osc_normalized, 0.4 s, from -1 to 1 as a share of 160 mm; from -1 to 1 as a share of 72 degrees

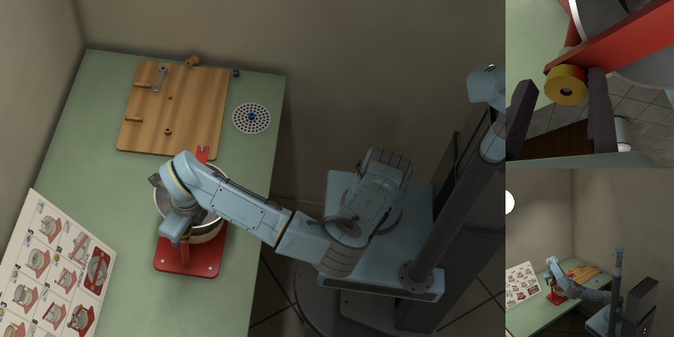R 501 259 191, 0 0 -100, -35 -94 0, 45. Base. Camera 324 932 1473, 4 -55 -84, -99 -14 4

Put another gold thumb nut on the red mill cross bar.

[-0.004, -0.016, 0.077, 0.000, 0.000, 0.000, -0.25, 0.000, 0.000, 0.000]
